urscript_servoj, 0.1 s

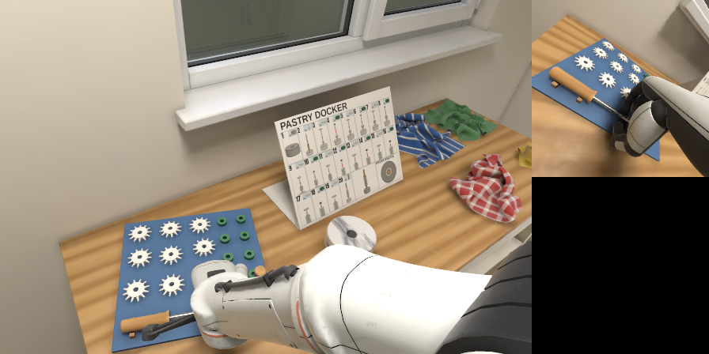R joints -22 12 132 -89 19 102, 550 150 6, 0 0 -100, 99 -11 0, 11, tips 24 43 155, 25 89 156, 9 61 105, -14 57 94, -31 56 85. Torso joints 453. Base. Camera 165 193 725, 71 -28 -65, -33 -94 4
servoj([-0.3816, 0.2168, 2.3101, -1.5460, 0.3315, 1.7807])
rq_move(235)
set_thumb([0.024, 0.043, 0.155])
set_index([0.025, 0.089, 0.156])
set_middle([0.009, 0.061, 0.105])
set_ring([-0.014, 0.057, 0.094])
set_little([-0.031, 0.056, 0.085])
set_torso([0.453])
set_base([0.000, 0.000, 0.0000])

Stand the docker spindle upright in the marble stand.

servoj([-0.3816, 0.2209, 2.3095, -1.5446, 0.3314, 1.7795])
rq_move(238)
set_thumb([0.024, 0.046, 0.154])
set_index([0.025, 0.088, 0.157])
set_ring([-0.014, 0.057, 0.093])
set_little([-0.030, 0.056, 0.085])
